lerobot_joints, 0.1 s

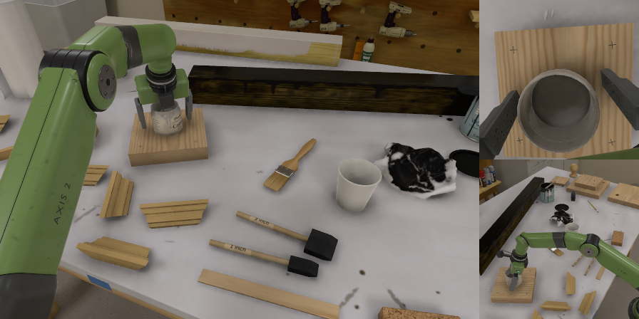R joints -15 54 51 -8 67 129, 592 194 64, 25 23 -94, 68 -74 0, 104. Camera 11 -240 504, 72 29 -64, 37 -93 0
{"j1.pos": -14.7, "j2.pos": 54.2, "j3.pos": 51.4, "j4.pos": -7.5, "j5.pos": 67.0, "j6.pos": 129.2, "grip.pos": 100}

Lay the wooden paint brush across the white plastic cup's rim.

{"j1.pos": -14.7, "j2.pos": 54.1, "j3.pos": 51.3, "j4.pos": -7.6, "j5.pos": 67.1, "j6.pos": 129.2, "grip.pos": 100}
